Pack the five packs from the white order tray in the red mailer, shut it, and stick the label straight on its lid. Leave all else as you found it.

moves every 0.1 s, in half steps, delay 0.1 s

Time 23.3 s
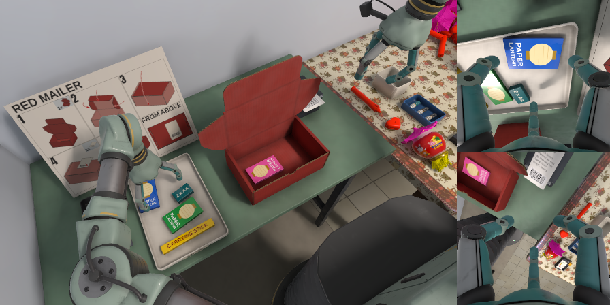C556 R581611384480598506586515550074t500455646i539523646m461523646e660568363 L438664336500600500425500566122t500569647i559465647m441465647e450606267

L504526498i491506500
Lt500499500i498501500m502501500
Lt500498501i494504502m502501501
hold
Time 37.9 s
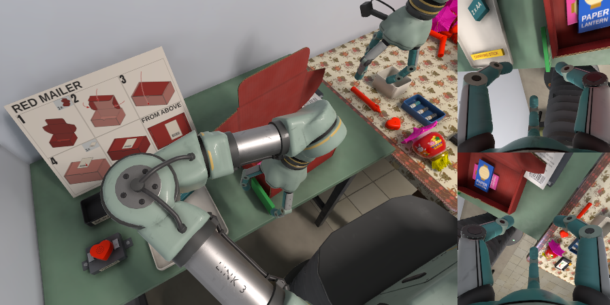C556 R581611384480598506586515550074t500455646i539523646m461523646e660568363 L514642319471596498567522571080t500548647i541476647m458476646e468578289

L485548509489566507500
L488542511492558507500
L490532512493548505500
L492526509495538503500
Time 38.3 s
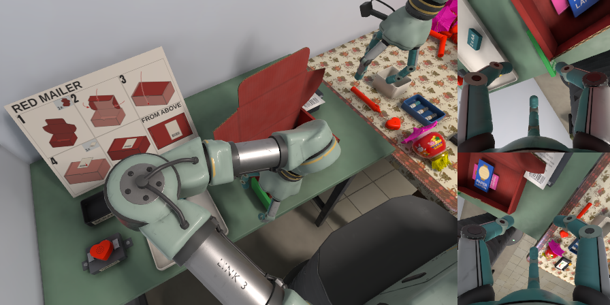C556 R581611384480598506586515550074t500455646i539523646m461523646e660568363 L511650320467595504587528541080t500548647i541476647m458476646e468579290

L492526504497524503500
L491528498499514502500
L488526493
L485518490
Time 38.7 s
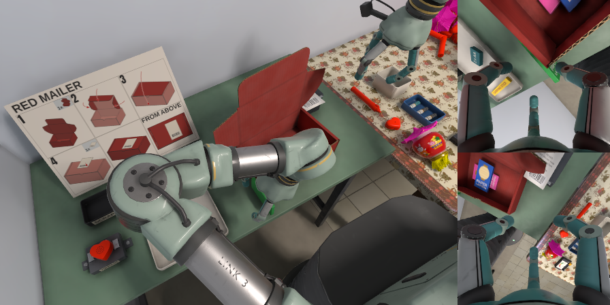C556 R581611384480598506586515550074t500455646i539523646m461523646e660568363 L510655321467594507592531526080t500548647i541476647m458476646e468581290

L480508487
L477502487
L476500486
L478500485
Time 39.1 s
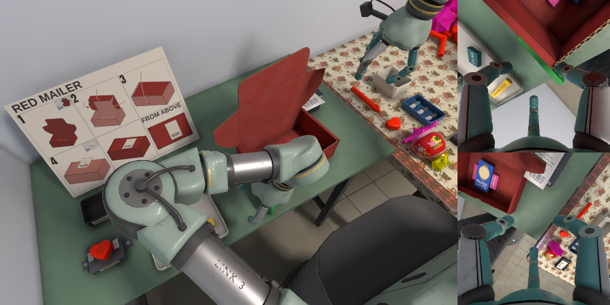C556 R581611384480598506586515550074t500455646i539523646m461523646e660568363 L507657320467594507592531525080t500548647i541476647m458476646e466582288

L486508492
L498516499
L509526508498500499500
L514530511500500497500
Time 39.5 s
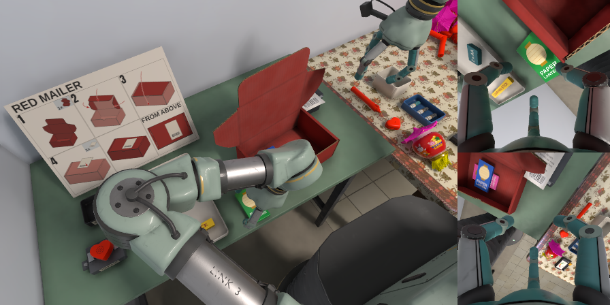C556 R581611384480598506586515550074t500455646i539523646m461523646e660568363 L505658319467594507592531525080t500548647i541476647m458476646e464583286

L512522510
L508512506500500497500
hold
L501500498
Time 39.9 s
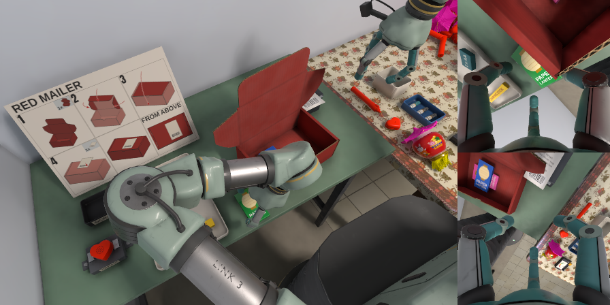C556 R581611384480598506586515550074t500455646i539523646m461523646e660568363 L507663321468594507592530525080t500548647i541476647m458476646e465586289

hold
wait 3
L498498496
hold
hold
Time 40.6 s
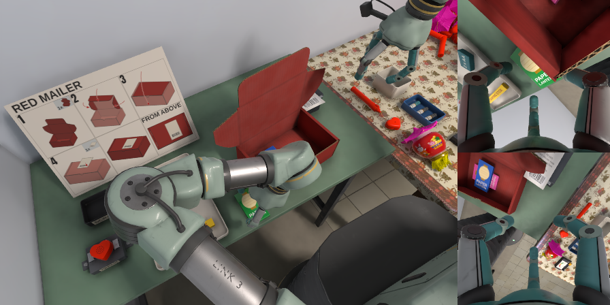C556 R581611384480598506586515550074t500455646i539523646m461523646e660568363 L507663321468595507592529525080t500548647i541476647m458476646e465586289

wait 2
L498508499
L498518499
L495524496
L491522495
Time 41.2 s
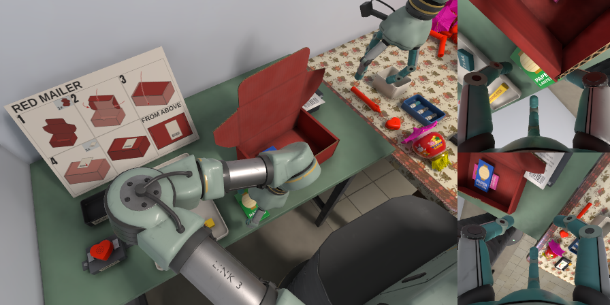C556 R581611384480598506586515550074t500455646i539523646m461523646e660568363 L506663320468595507592529524080t500548647i541476647m458476646e464587288

L483514492
L475506490
L468500489
L463500488
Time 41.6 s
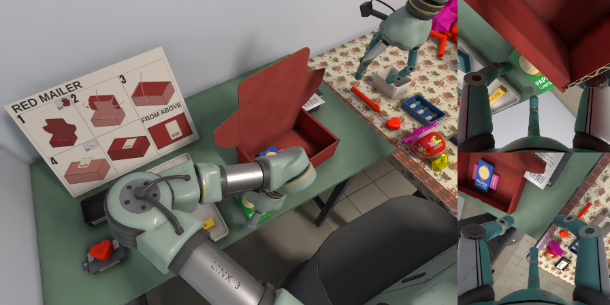C556 R581611384480598506586515550074t500455646i539523646m461523646e660568363 L505667320468595507592529525080t500548647i541476647m458476646e463589287

L465500490
L468498492t500499500
L479490494
L488482498500498500500t500501500i502499500m499499500
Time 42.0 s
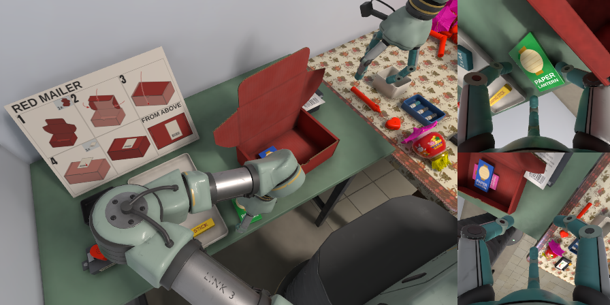C556 R581611384480598506586515550074t500455646i539523646m461523646e660568363 L500667319469595507593529525080t500549647i541476647m458476646e460589282

L493478505499496489500
L491478511498494478500t500503500i503498500m497498500
L487482513494492467500
L484484513493492461500t500504500i503498500m497498500
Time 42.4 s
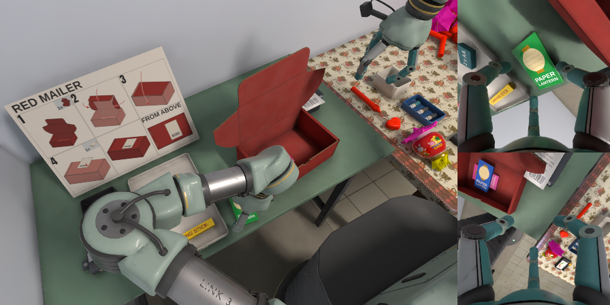C556 R581611384480598506586515550074t500455646i539523646m461523646e660568363 L498664319472596506593525526083t500549647i543475647m457475646e458588279

L483484515494492459500
L486484514494492459500t500502500
L488488511
L495492506498496483500
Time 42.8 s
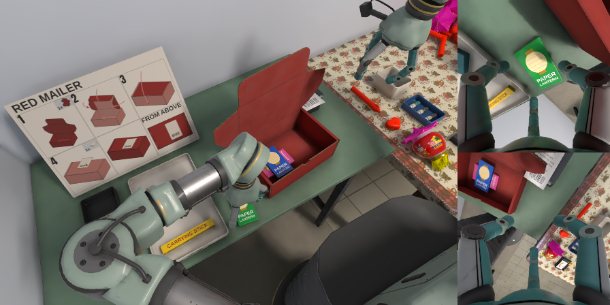C556 R581611384480598506586515550074t500455646i539523646m461523646e660568363 L496663321490599502595509529089t500553647i545474647m455474646e453592270

hold
hold
hold
hold
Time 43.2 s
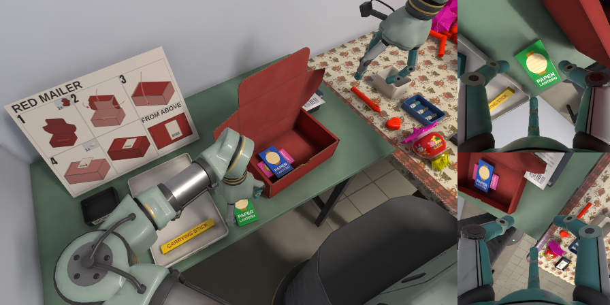C556 R581611384480598506586515550074t500455646i539523646m461523646e660568363 L495662322500600500595500531090t500553647i546474647m455474646e452593268

L502516494500496500500
L503534490498494499500
L503546490
L503546493t500496500i497502500m504502500
L501534496500498500500t500488500i490506500m511506500
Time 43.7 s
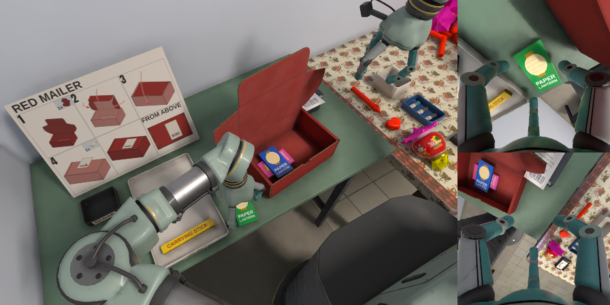C556 R581611384480598506586515550074t500455646i539523646m461523646e660568363 L495666321500600500594500533090t500553647i546474647m455474646e451596268

L501522498t500488500i490506500
Lt500489500i490506500m509505500
Lt500497499i497502499m503503499
L500502497t500493498i493506498m508507498
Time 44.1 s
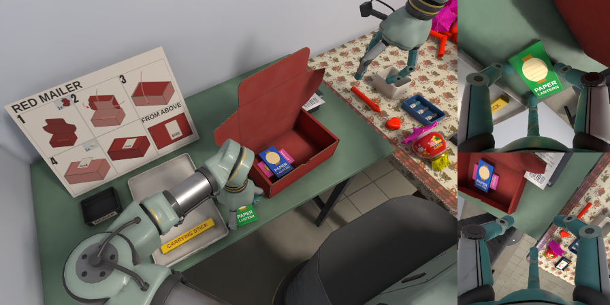C556 R581611384480598506586515550074t500455646i539523646m461523646e660568363 L496670321501600500594500534074t500545647i538477647m462477646e451598268

Lt500488497i487510496m513511496
Li488509497m512510497
Lt500484497i489510497m511511497
L501498498i495510499m505511499
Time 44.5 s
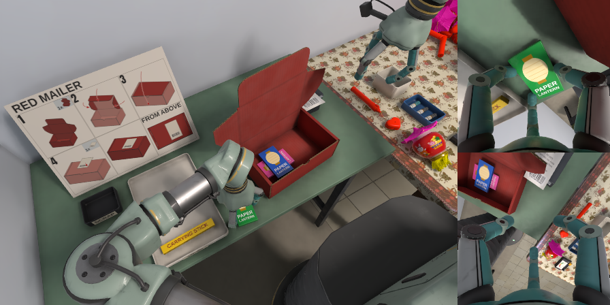C556 R581611384480598506586515550074t500455646i539523646m461523646e660568363 L496670321501600500594500534064t500545646i531479645m470478645e451598268

L501490498t500485498i497510499m503511499
L501480498i493509498m508509498
L501458498
L501438498502498501500
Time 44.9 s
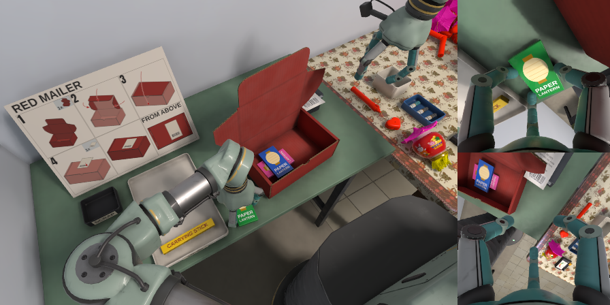C556 R581611384480598506586515550074t500455646i539523646m461523646e660568363 L496670321501600500594499534062t500545646i529479645m471479645e451598268

L501426498500482500500
L503420500500462500500
L506418505500444500500
L511418509500434500500
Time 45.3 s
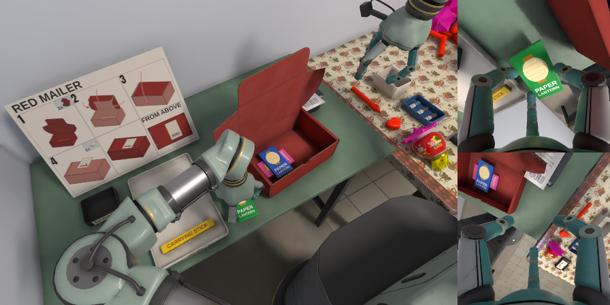C556 R581611384480598506586515550074t500455646i539523646m461523646e660568363 L496660321500600500592500540061t500545647i529479645m473479645e451593267

L517418517500430500500m506510497
L525420523500428500500
L533426532499428502500
L541434538499426502500
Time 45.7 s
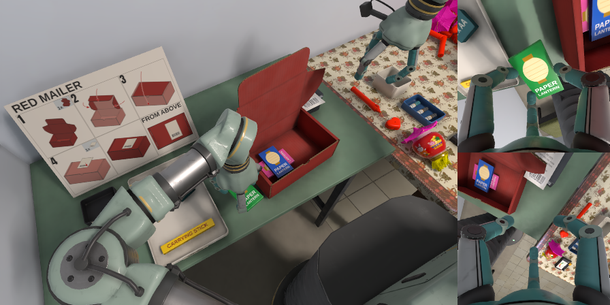C556 R581611384480598506586515550074t500455646i539523646m461523646e660568363 L497648323500600500572500570061t500545647i529479645m473479645e453588269

L548446546500426500500
L551456551500426500500
L556468555500428500500
L557478556500428500500
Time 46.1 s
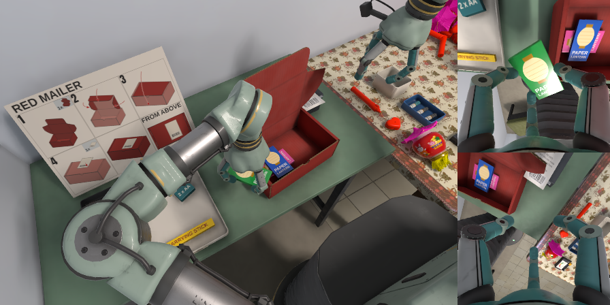C556 R581611384480598506586515550074t500455646i539523646m461523646e660568363 L504639330500600500540500592061t500545647i529479645m473479645e458583277

L559488558500428500500
L559498560502428501500
L558508559502426501500m505511498
L559516558502428501500
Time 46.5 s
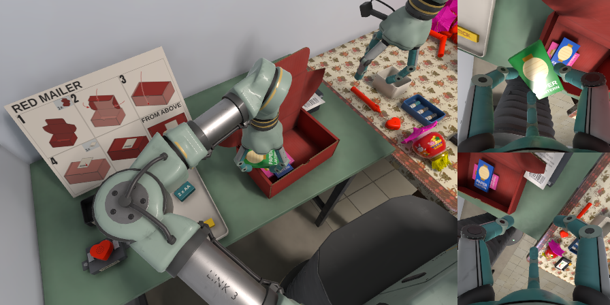C556 R581611384480598506586515550074t500455646i539523646m461523646e660568363 L513637339500600499503501600061t500545647i529479645m473479645e465583288

L554522554501432498500
L549524547501436498500
L540524540501446498500m507509497
L532522531502454501500
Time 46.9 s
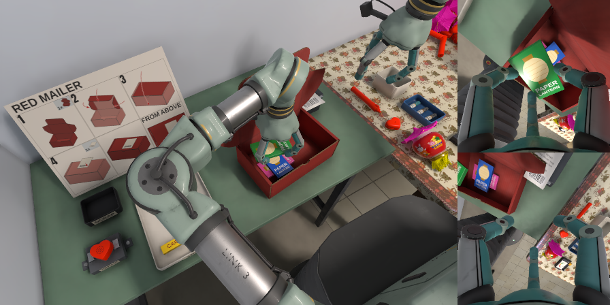C556 R581611384480598506586515550074t500455646i539523646m461523646e660568363 L521640348500600499466501594061t500545647i528479645m472479645e472586298

L524518522502466501500
L516512515502474501500
L511506509
L505502504
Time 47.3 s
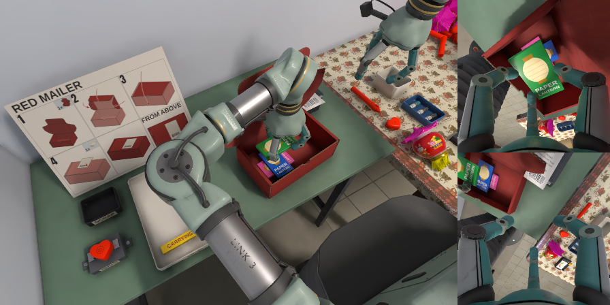C556 R581611384480598506586515550074t500455646i539523646m461523646e660568363 L526643353500600500447500585061t500545647i528479645m472479645e477589303

hold
hold
hold
R495516496494512501500t500502500i497498500m503498500 L500530497
R491538495486524502500t500506500i492495499m508495499 L500562497501498498500
